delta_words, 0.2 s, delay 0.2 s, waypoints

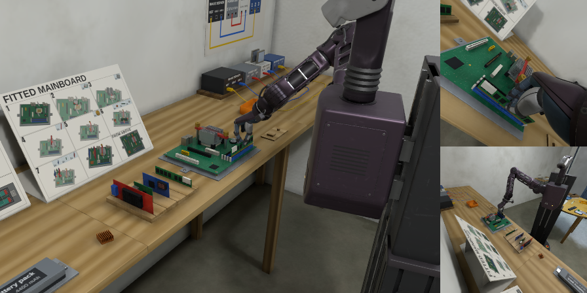R 104 591 1269, 1 100 1, -82 0 57, 0, tips 13 33 104, 21 45 106, 6 45 105, -9 36 47, -18 35 42. Base. Camera 651, 2 43 90, 100 -5 0

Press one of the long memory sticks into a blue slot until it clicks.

R down 4 away 1 tipnear 1 ccw 1 tipleft 1t501512496i498494497m500495497r501499501l500500500 B499499500
